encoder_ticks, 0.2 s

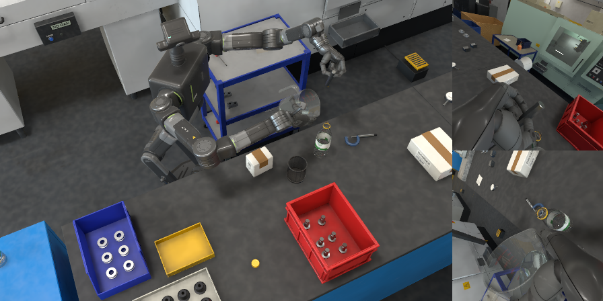R joints 99 35 -87 80 -57 50 -95, 557 -5 254, -23 95 -22, 75 3 -66, 96, tips 14 -11 122, 20 122 113, 3 117 120, -13 113 118, -28 111 98. L joints 92 20 -42 64 68 -74 67, 649 66 379, 12 -81 -58, -98 -19 7, 1, tips 17 -35 105, 19 -58 108, 7 -45 63, -10 -43 56, -22 -42 51. Torso joints 382. Camera 752 -1236 1641, -24 53 -81, 93 36 -5
3175,2449,1054,2957,1404,2616,967,96,14,-11,122,20,122,113,3,117,120,-13,113,118,-28,111,98,3090,2279,1573,2778,2823,1211,2814,1,17,-35,105,19,-58,108,7,-45,63,-10,-43,56,-22,-42,51,382

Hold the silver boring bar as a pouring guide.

3175,2449,1055,2956,1406,2618,968,96,16,23,124,20,112,117,4,97,123,-13,108,120,-28,112,96,3057,2234,1604,2733,2847,1283,2792,0,20,-55,93,24,-36,90,7,-45,63,-11,-43,56,-22,-42,51,382
